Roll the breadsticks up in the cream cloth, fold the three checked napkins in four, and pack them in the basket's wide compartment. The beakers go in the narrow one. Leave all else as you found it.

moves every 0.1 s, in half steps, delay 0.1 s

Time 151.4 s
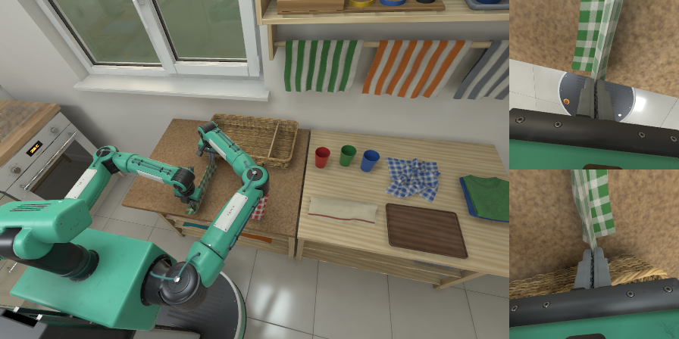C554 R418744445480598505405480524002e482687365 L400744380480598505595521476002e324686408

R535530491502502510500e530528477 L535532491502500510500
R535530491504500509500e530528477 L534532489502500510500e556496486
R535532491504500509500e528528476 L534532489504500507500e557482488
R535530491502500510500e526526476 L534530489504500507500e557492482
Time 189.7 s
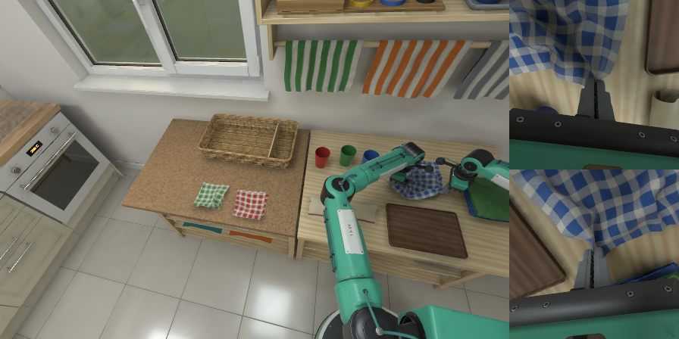C554 R684749381501600500546500589002e729685299 L630750396500600500451500413002e548684350

R522466495500484500500 L489466498500482500500
R520466496500484500500e505484497 L491466498498482500500
R518464496500484500500e504476499 L494462499500482498500
R516466497500484500500e502484500 L493466497500482500500
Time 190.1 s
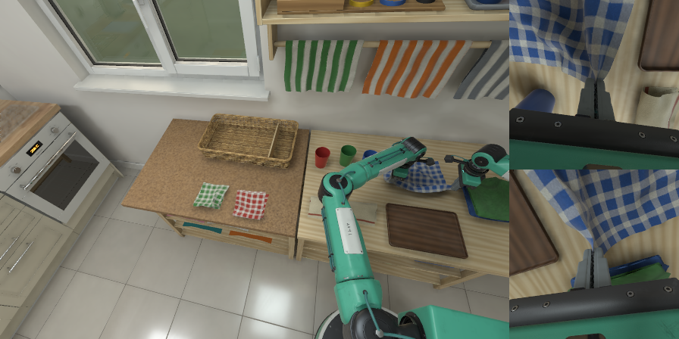C554 R689742380500600500535500594002e731681297 L628742396500600500464500407002e546680351

R512468497500486500500 L493470497500484500500
R507470496500488500500 L496472499500486500500
R503480495500492500500 L497484497500490500500
R502488498500496498500 L498490498500494500500
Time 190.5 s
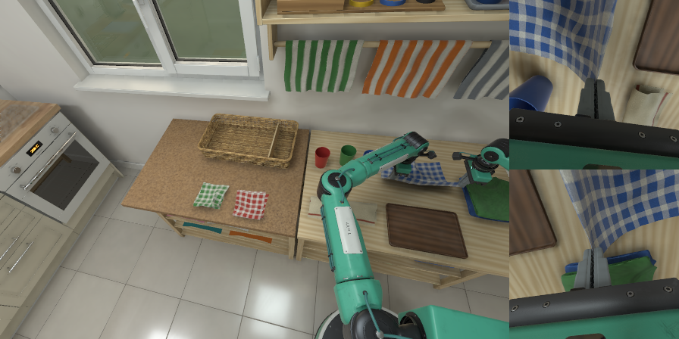C554 R692736380500600500525500597002e732679296 L627736396500600500475500403002e545677351

R500494498500498498500 L498494500
hold
R500498498
hold
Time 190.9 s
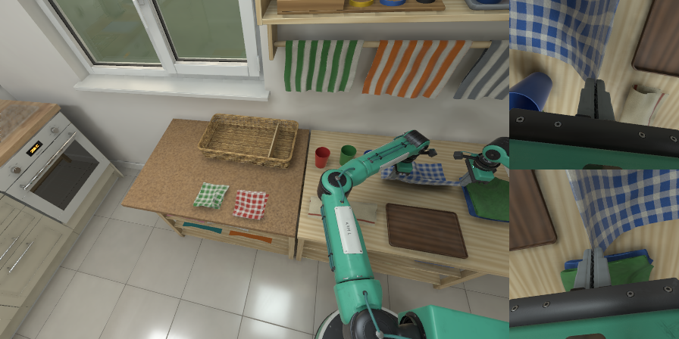C554 R692735380500600500524500597002e732679296 L627736396500600500476500403002e546677351

hold
R500496498
L498496498
R500494498 L498494498
R500492498 L498492498
R500490498 L497490497
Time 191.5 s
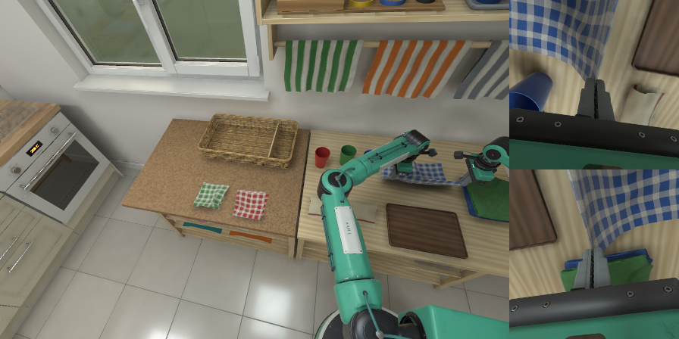C554 R692734380500600500524500597002e732678296 L627735396500600500476500403002e545677351

R499488496 L497488497
R499486496 L498486498
R500486498 L500486498
R500484498 L500484498
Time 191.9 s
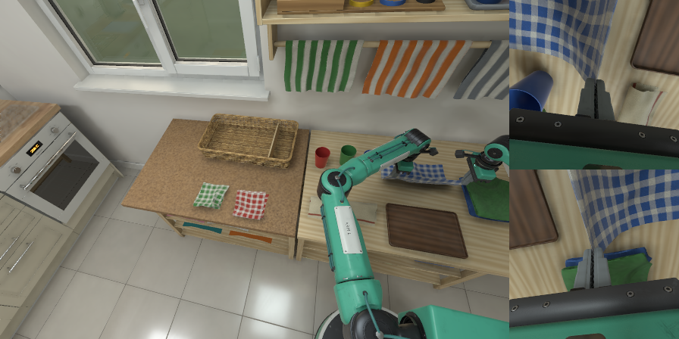C554 R692732380500600500524500597002e732677296 L627733396500600500476500403002e545676351

R500480498 L498480498
R500478498 L497478497
R499476496 L497478497
R497474497 L497476497
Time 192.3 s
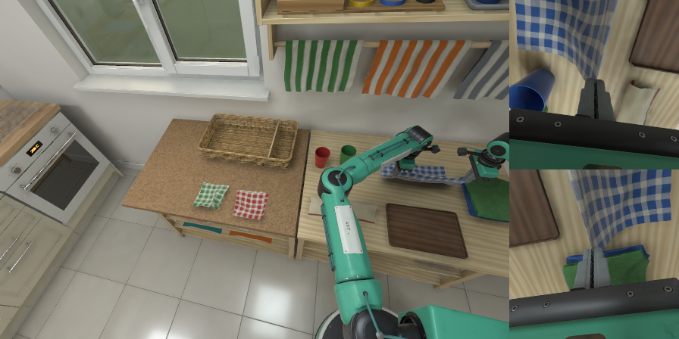C554 R692728380500600500524500597002e732675296 L627729396500600500476500403002e545674351

R500474498 L497474497
R499472496 L497472497
R499470496 L497470497
R499468496e495484503 L497468497
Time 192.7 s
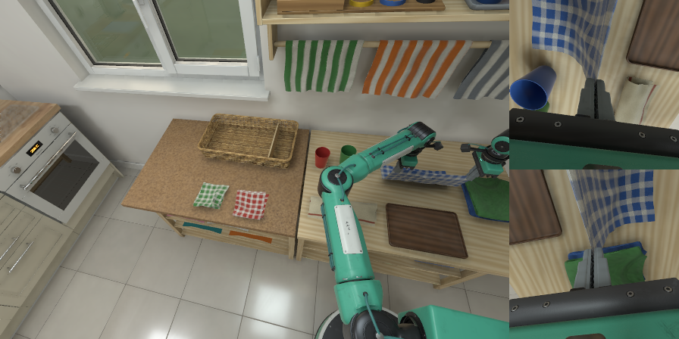C554 R692722380500600500524500597002e732673296 L627723395500600500476500403002e545671350

R499468496e495484503 L497468497
R499468496e495486503 L497468497
R499468496e494484501 L499468496
R497468495500500500500 L499468496
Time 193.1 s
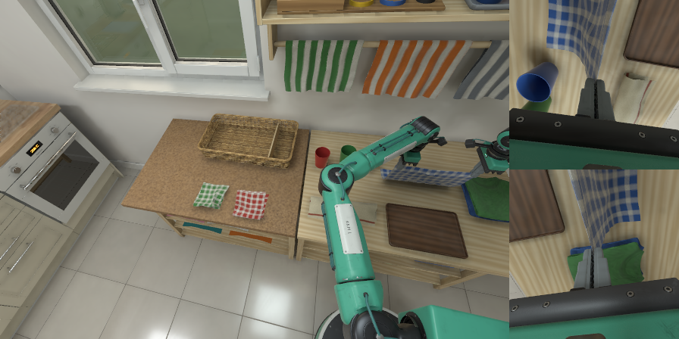C554 R692716379500600500524500597002e732669295 L627716395500600500476500403002e545668350

R496470493 L497470497500502500500e508484498
R496466493500502500500 L498466498500504500500
R497466488500506500500 L498468500500506500500
R495468485500508500500 L498468502500508500500
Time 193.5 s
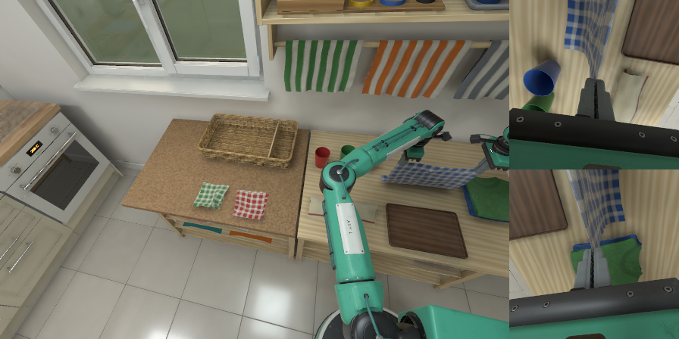C554 R691709378500600500525500597002e732666295 L627710395500600500474500403002e546664350

R494466483500510500500 L499466504500510502500
R494466481500512500500 L499466506500510502500
R491468477500512500500 L501468506500512500500
R491470475500514500500 L502470508502514500500
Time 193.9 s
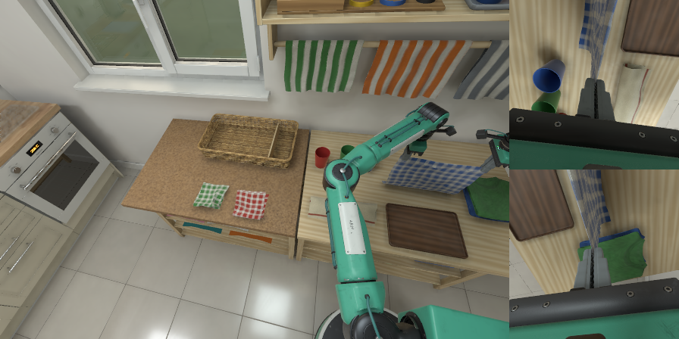C554 R690702374500600500533500594002e734663293 L627703397500600499467499406002e548661349

R489468476500516500500 L502470508502516500500
R488470474498516500500 L502470508500516500500
R486472472498516500500 L503474505500516500500
R485476470500518500500 L504476507502518500500
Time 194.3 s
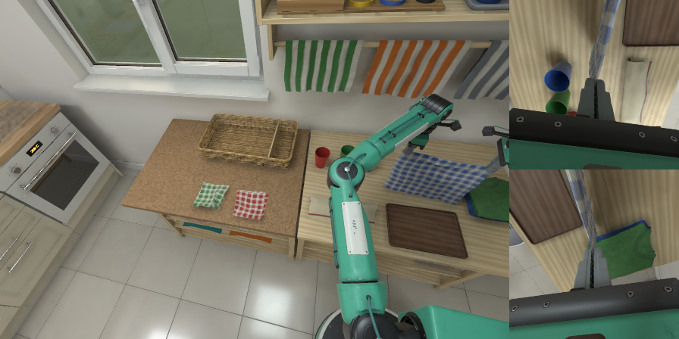C554 R688696369500600500544500590002e735660291 L628696399500600499456500410002e552658348

R483476467500520500500 L502476508502518500500
R476476462500522500500e503484493 L503476505500522500500
R471476459500524500500e503482493 L503476505500526500500
R466476454498528500500e503486493 L505476503502528500500
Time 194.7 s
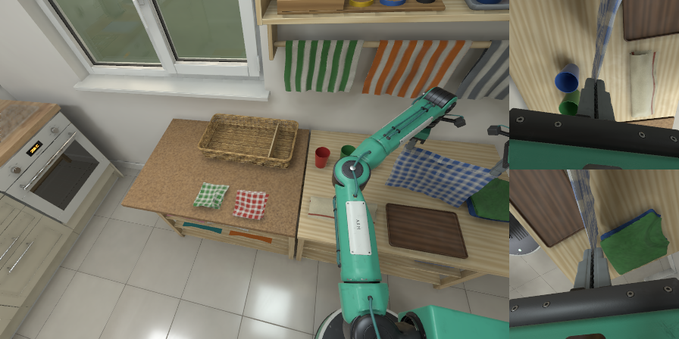C554 R683691362500600501558499581002e737657288 L629692401500600499442500419002e555656348

R461478451498530500500 L507478503502528500500
R457480450500530500500 L509482502500530502500
R455480450500532500500 L510482500500532502500
R453482451498534500500 L512484497500534500500e525488493
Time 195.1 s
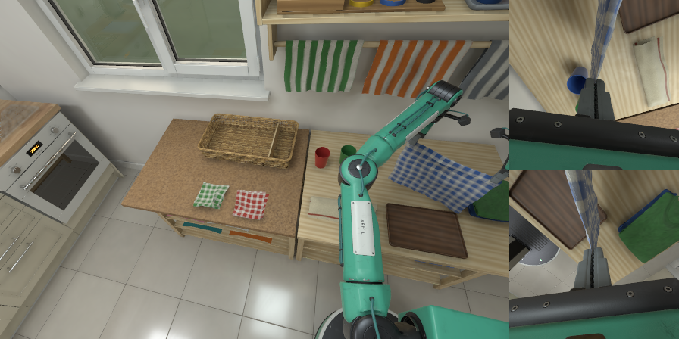C554 R675687351501600501575499566002e738654287 L631687402500600500425500434002e560654347

R449484452498534500500 L513484495502534500500
R447488454498532500500 L513486493502532500500
R450490456498532502500e488478503 L514492491500532500500
R450492459500532502500e485478505 L518494488500532500500
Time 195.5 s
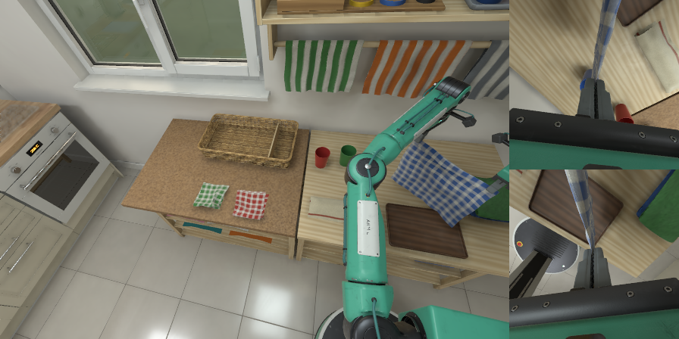C554 R664684341501600500589500545002e736649287 L635684401500600500411500455002e563652346

R451492461500532500500 L519492486500532500500
R449494464498530500500 L517492484500532500500
R448494466500530500500 L517496484500530500500
R450494468500530500500 L519496482500528498500
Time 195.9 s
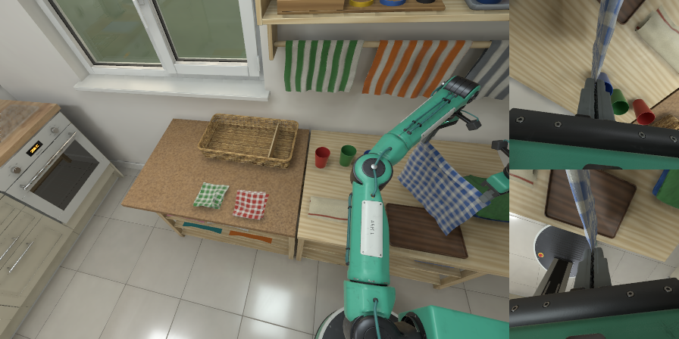C554 R653683333500600500598500522002e732645289 L639683398500600500402500479002e567652345

R455494473500528500500 L518496480500528498500
R458496474498526502500 L516496478502526500500
R459496478498524502500 L516496478500524500500
R463496481500522500500 L514496481500522500500
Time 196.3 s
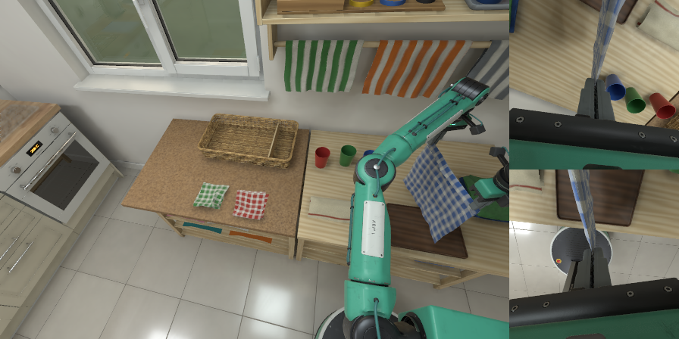C554 R644682328500600500600500500002e727641291 L643683394500600500400500499002e568652344

R466498483500520500500e479482507 L512498481500520500500
R470498484500516500500 L510498481500518500500e509496496
R475498487500514500500 L508498482500516500500
R477498489500514500500 L507496484502514500500
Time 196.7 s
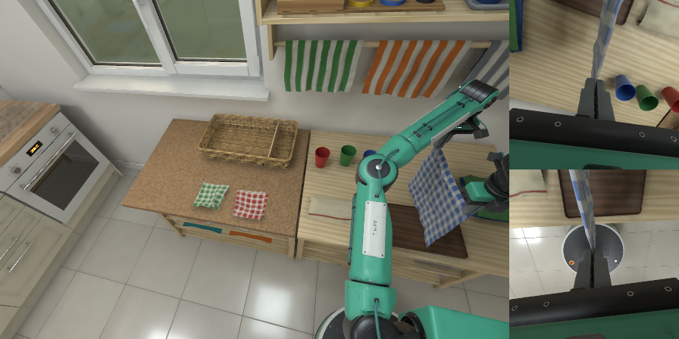C554 R637682325501600500599499486002e722637293 L646683391500600500401500514002e569651344

R479498490500512500500 L508498488500512500500
R484498493500510500500 L506498489500508500500
R489498494498508500500 L504498491500506500500
R491498494 L501498494500504500500
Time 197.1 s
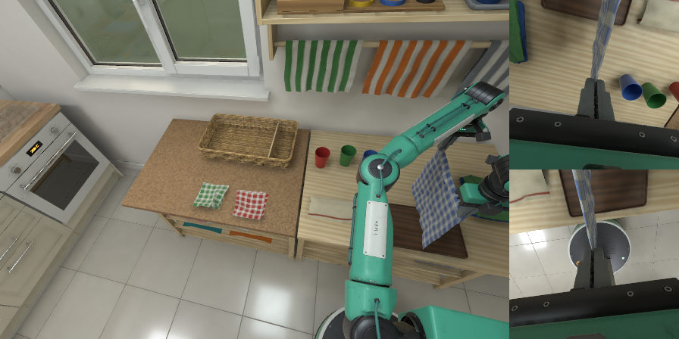C554 R633682323501600500597499478002e720636294 L648683388500600500402500522002e570651344

R493498495500502500500 L499498494
L499498496502502500500
hold
hold
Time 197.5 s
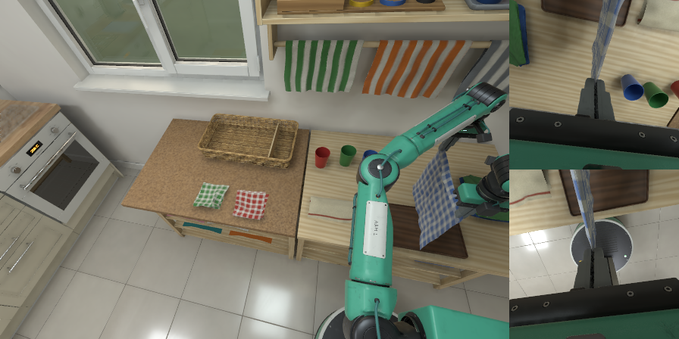C554 R632682323500600500597499476002e719636294 L649683387500600500403500524002e570651344

hold
hold
L498498498
hold
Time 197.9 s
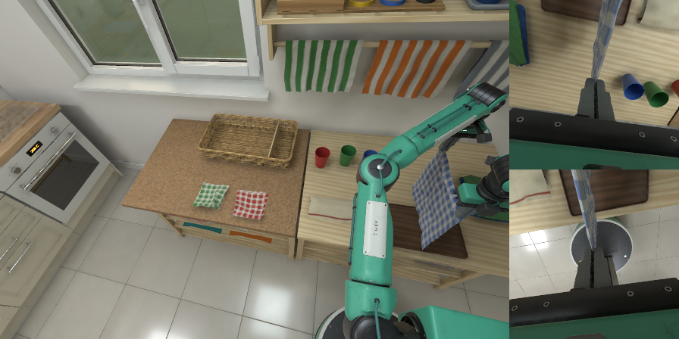C554 R632682323500600500597499476002e719636294 L649683388500600500403500524002e570651344

hold
hold
hold
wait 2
B500503500
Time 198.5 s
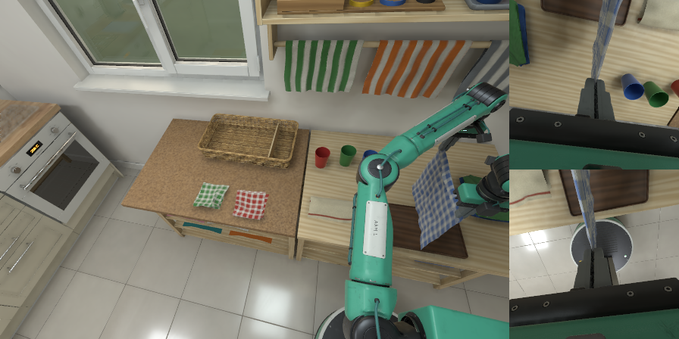C554 R632682323500600500597499476002e719636294 L648683388500600500403500524002e570651344

B500508500
B500513500
L494498499500500498500 B500517500
B500521500
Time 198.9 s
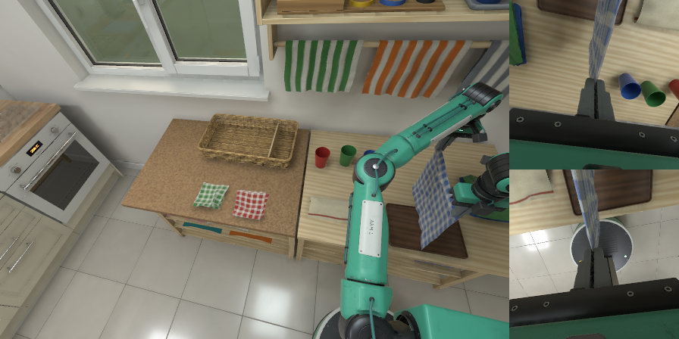C554 R627682324500600500597500476002e714636295 L644683389500600500403500524002e564651345

B500524500
L498498498 B499528500
B499533500
B500537500
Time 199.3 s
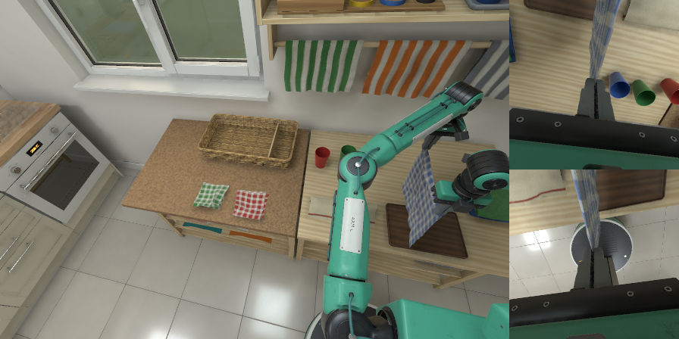C554 R616682327500600500597500476002e702636298 L632683391500600500403500524002e552651348

B500540500
B500543500
B500547500
B499550500
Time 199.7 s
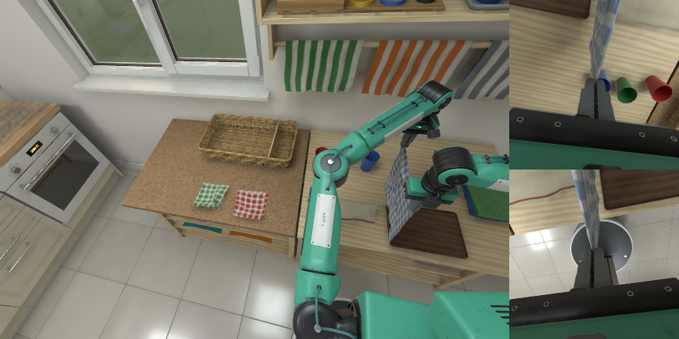C554 R597682332500600500597500476002e684636303 L613683396500600500403500524002e534651353

B499553500
B500556500
B500559500
B499561500
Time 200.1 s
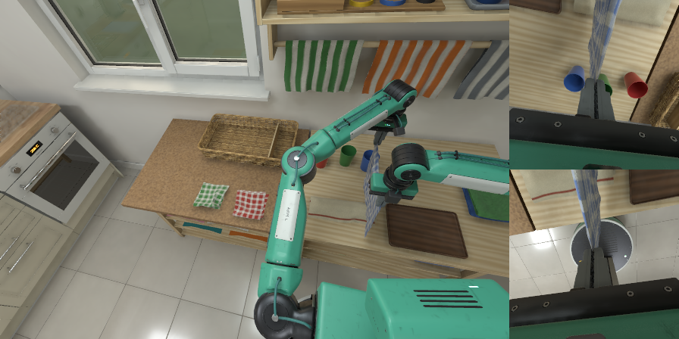C554 R573682338500600500597500476002e660636308 L589683402500600500403500524002e510651359

B499563500
B499565500
B500567499
B500569499
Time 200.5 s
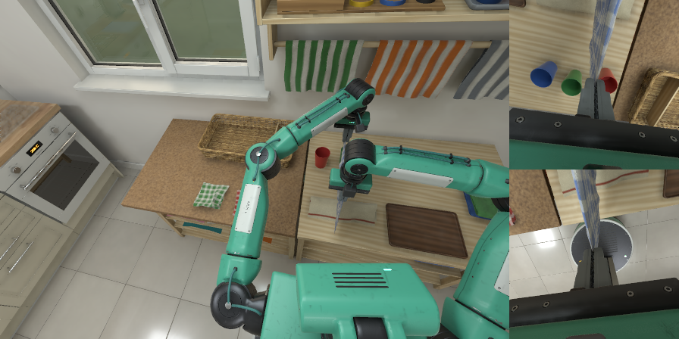C554 R545682344500600500597500476002e631636315 L561682409500600500403500524002e482651366

B499571500
B499572500
B499572500
B499573500
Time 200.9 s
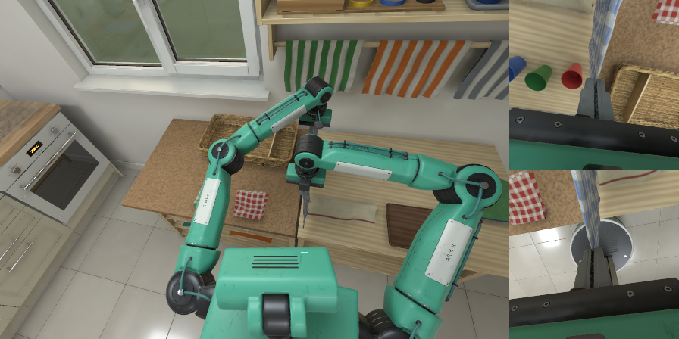C554 R513682352500600500597499476002e600636323 L530683416500600500403500524002e451651373

B499574500
B500574500
B500573500
B499574500
